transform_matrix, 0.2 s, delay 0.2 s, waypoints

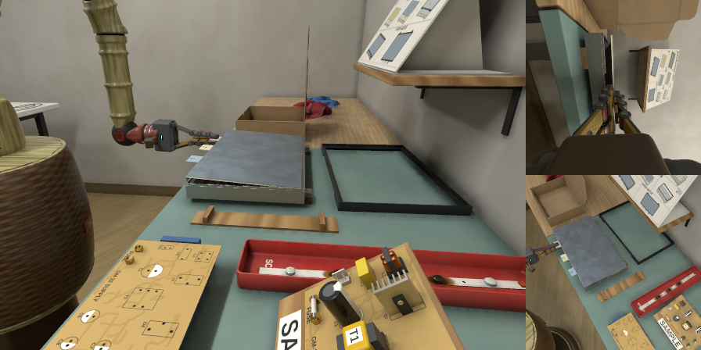R 526 196 46, 93 -36 -4, 4 -1 100, 0. Base. Camera 455 -744 300, 22 90 -37, 97 -23 0
matrix: 0.355 0.038 0.934 0.526 0.935 -0.006 -0.355 0.196 -0.008 0.999 -0.037 0.046; gripper: 0.000
base: 0.000 0.000 0.000

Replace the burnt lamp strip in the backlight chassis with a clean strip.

matrix: 0.357 0.040 0.933 0.534 0.934 0.007 -0.358 0.192 -0.021 0.999 -0.035 0.044
